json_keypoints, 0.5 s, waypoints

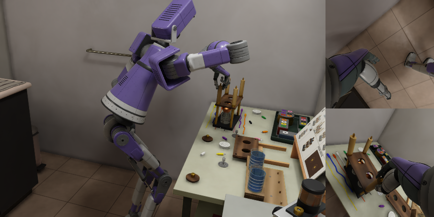R 420 -106 1012, 0 1 -100, 96 -27 0, 17, tips 13 30 124, 23 62 125, 6 62 125, -11 43 56. L 17 365 485, -53 -60 -59, -30 -52 80, 96, tips 15 12 123, 21 -106 124, 4 -106 125, -13 -107 122. Base. Camera -553 -1482 1512, 38 85 -37, 92 -39 5
{"right": {"points": [420.0, -107.5, 1131.8, 402.2, -101.1, 1011.9, 437.7, -111.1, 1011.8], "thumb": [13.0, 30.1, 124.1], "index": [23.3, 62.1, 125.2], "middle": [5.9, 62.0, 125.1], "ring": [-10.7, 43.2, 56.1]}, "left": {"points": [80.3, 437.9, 556.3, -0.8, 335.2, 531.2, 34.3, 395.5, 438.6], "thumb": [15.0, 12.0, 123.1], "index": [21.1, -105.7, 124.2], "middle": [4.0, -106.2, 125.3], "ring": [-12.5, -106.9, 121.5]}, "base": [0.0, 0.0, 0.000]}

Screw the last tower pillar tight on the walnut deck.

{"right": {"points": [421.5, -106.5, 1131.7, 417.9, -95.9, 1011.7, 425.6, -116.2, 1011.7], "thumb": [18.6, 48.1, 119.0], "index": [22.3, 54.3, 122.5], "middle": [5.9, 55.7, 122.8], "ring": [-10.8, 43.3, 56.1]}, "left": {"points": [80.7, 438.1, 556.2, -0.4, 335.4, 531.3, 34.6, 395.6, 438.6]}}
